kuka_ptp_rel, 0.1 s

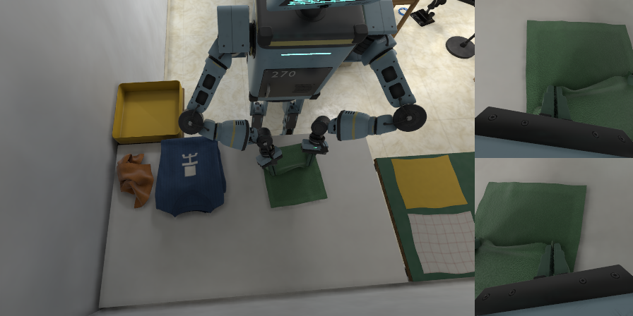R joints 61 36 -95 115 19 -62 66, 391 -72 47, 49 28 -83, 48 -88 -1, 4. L joints 88 25 -131 122 -163 72 118, 354 107 47, 55 -9 -83, -15 -99 0, 3. Torso joints 510. Base. Camera 712 -270 1114, -35 2 -94, 5 100 1

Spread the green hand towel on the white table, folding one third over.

R: PTP_REL {A1 -0.03, A2 0.01, A3 0.05, A4 0.01, A5 0.03, A6 -0.01, A7 0.06}
R: GRIP(39.8)
L: PTP_REL {A1 0.08, A2 0.14, A3 -0.07, A4 0.11, A5 -0.11, A6 -0.14, A7 -0.06}
L: GRIP(40.0)
